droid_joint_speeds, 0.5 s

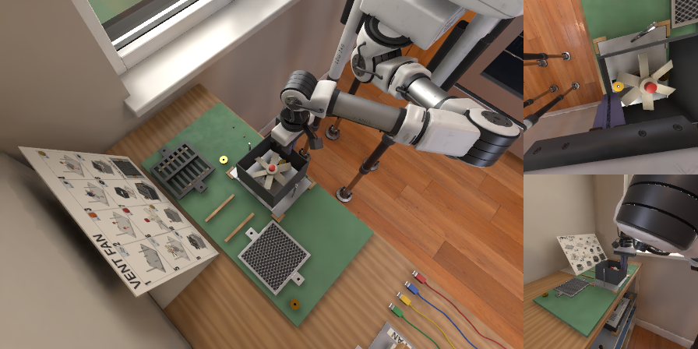R joints -69 109 75 135 70 89 21, 567 -7 928, 4 5 -100, 100 2 4, 2. Torso joints 551. Base. Camera 896 201 1625, -29 -27 -92, -71 70 2

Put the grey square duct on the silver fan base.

[-0.03, -0.05, 0.02, 0.03, 0.05, -0.05, 0.00, 1.00, 0.000, 0.000, 0.000, 0.000]
